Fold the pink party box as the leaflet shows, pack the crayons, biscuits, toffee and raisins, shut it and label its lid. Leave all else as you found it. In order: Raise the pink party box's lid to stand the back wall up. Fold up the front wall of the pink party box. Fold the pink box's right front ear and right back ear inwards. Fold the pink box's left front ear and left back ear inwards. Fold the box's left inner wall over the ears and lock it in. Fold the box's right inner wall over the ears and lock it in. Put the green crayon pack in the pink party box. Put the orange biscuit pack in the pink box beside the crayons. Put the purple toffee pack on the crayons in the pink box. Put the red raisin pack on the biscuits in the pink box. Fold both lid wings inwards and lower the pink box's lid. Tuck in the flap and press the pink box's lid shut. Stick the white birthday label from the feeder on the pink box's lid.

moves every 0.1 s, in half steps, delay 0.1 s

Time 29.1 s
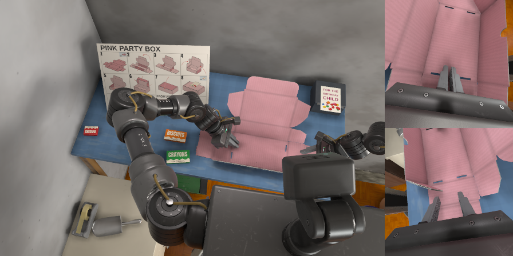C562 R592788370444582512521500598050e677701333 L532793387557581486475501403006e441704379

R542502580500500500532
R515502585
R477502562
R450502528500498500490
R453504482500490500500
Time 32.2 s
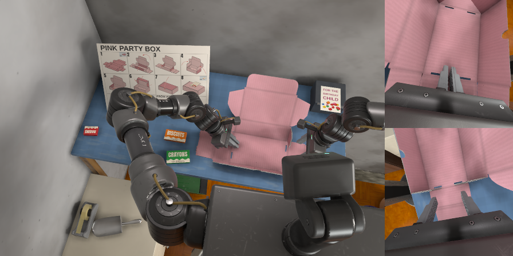C562 R585775374474596505521500598065e660686351 L532793387557581486475501403006e441704379

R470496520490500455500
R479506514494500473500
R491504509
hold
hold
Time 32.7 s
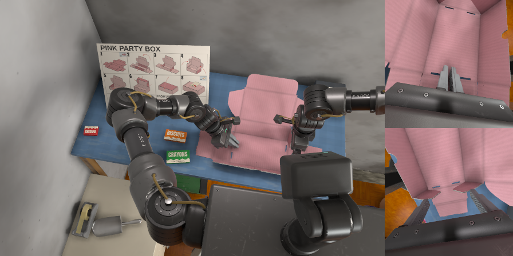C562 R580773376500600500521500598098e633677364 L532792387558581486475501403006e441704379

R500510498500502500506
R498516494500502500511
R500520496
R502520500
R502516504
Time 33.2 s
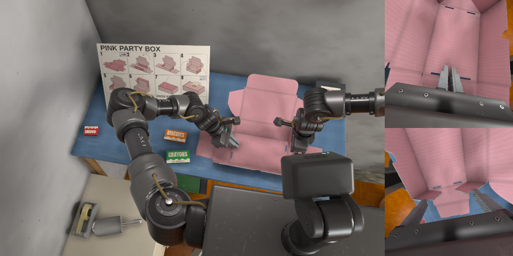C562 R580776375500600500522500598109e633678364 L532792387557581486475501403006e441704379

R500514504498500500478
R498514502
R498514502496500502460
R496516500496500502460
R494518502496500500460
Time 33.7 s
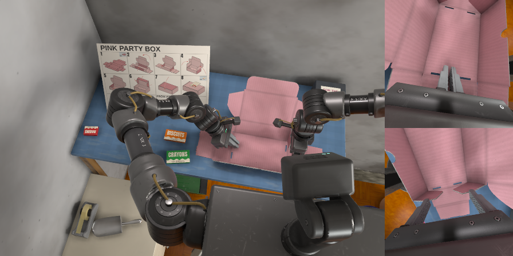C562 R580777375500600501522499598087e632679364 L532792387557581486475501403006e441704379

R494520502496500500464
R494520502498500500462
R496524502
R496526502
R498524502
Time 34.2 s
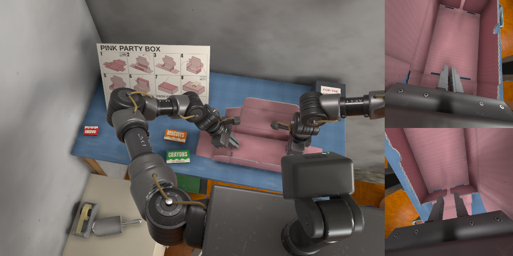C562 R578780374500600501522499598025e631682365 L532792387557581486475501403006e441704379

R500528502
R500528502
hold
R502526502496500500500
hold
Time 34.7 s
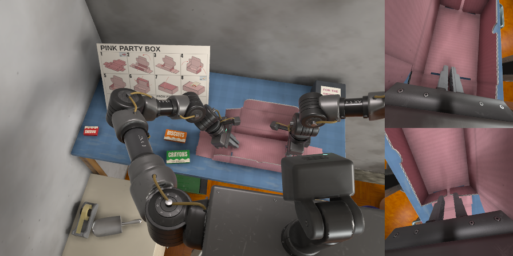C562 R578781375500600502522499598022e630683365 L532792387557581487475502403006e441704379

hold
R502522502498500500514 L494490498498490506540
R502520502 L486452495498482506540
R502518500 L476420494498478502540
L460416493498476500540
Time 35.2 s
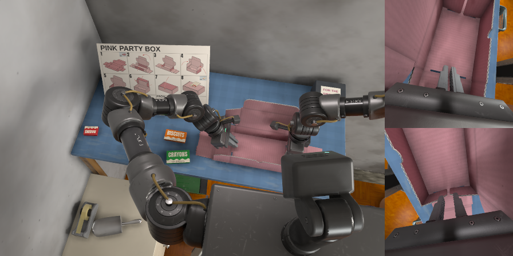C562 R578781375499600501522499598026e631683365 L530786386557582491483501401014e438702379

L439436487498476500540
L423460486500476500540
L425508482500478500540e430496448
Re490510503 L441550481498480500540
L469572492498488500531
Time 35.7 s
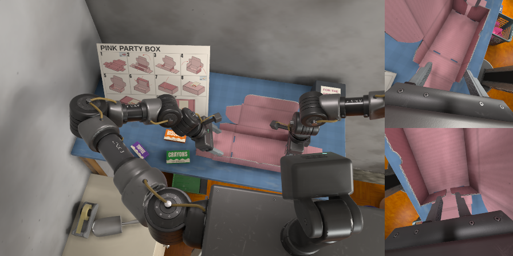C562 R577780375499600501522499598031e631682365 L513777381558582503504501400086e419694368

L491568509
R506526500 L507546535
L514522557
L516510572
L519508570500504500500
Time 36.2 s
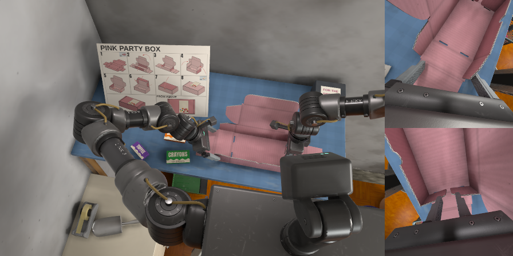C562 R577780375499600501522499598031e631681365 L512788387558582504507500400110e419701367

L527506542500528500500
L533504509500552502470
L532504476500546502500e546486532
L525504458500524500460e517492511
L527504460500508498460
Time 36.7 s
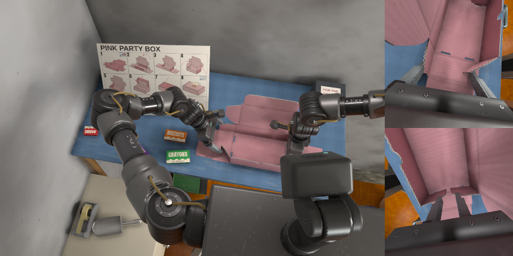C562 R577780375499600501522499598031e630681365 L518789391556582488480500402095e431700375

L536504477498502496490
L547504490496500494476
L557504492497500492500
L559504491497500490497
L557504490499500490500
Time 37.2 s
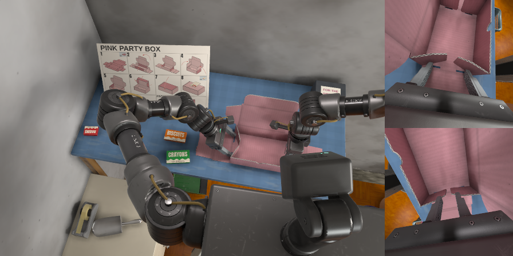C562 R577780375499600501522499598031e630681365 L529790385560579486478500403068e435703377

L553504492498498494513
L545504493498498498526
L528504498
L512504501
hold
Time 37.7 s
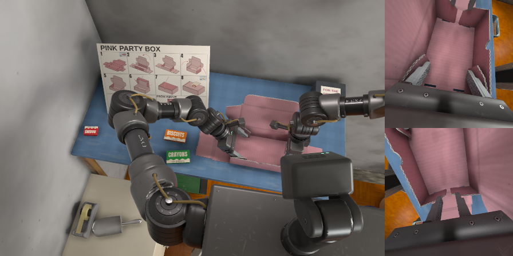C562 R577780375499600501522499598031e630681365 L539790383563576486478500402087e442707379

L498502504500500500490
L473498510502500504490
L444494518501500508490
L416490524501500510490
L404486525501496512460
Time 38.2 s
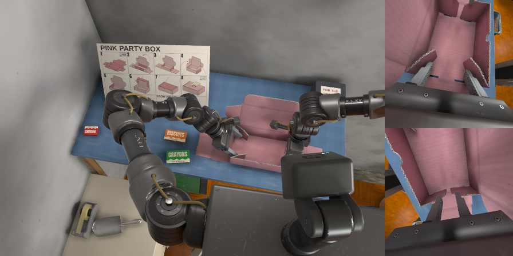C562 R577780375499600501522499598031e630681365 L531789385560579487478500402075e438705378

L405480529501476516460
L417478532500454522460e444460474
L435484531494440524460e463466483
L452492528488434525468
L462502527484432525500
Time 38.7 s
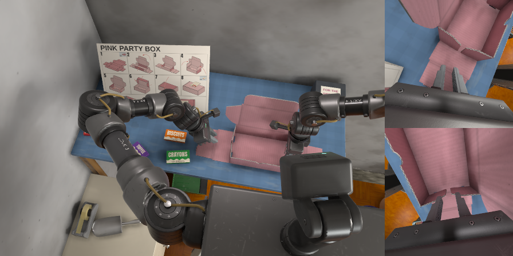C562 R577780375499600501522499598031e630681365 L509784391548588504512497401011e424695372

L466506527482432525500
L468508528482432525500
L468506528482430525500
L468506528480430525500
L468508528480430525500e550486530
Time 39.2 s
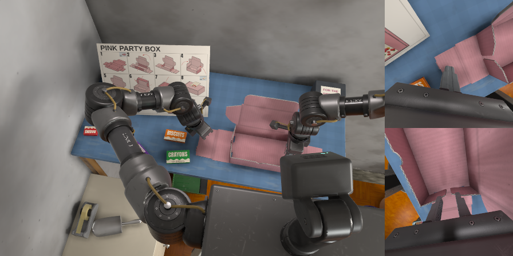C562 R577780375499600501522499598031e630681365 L500785397523597511569492428000e429692376

L472512524480432525500e556490530
L476518522482436523500e554500526
L483534517489456517500e541514517
L487548511495480508500
L491536507
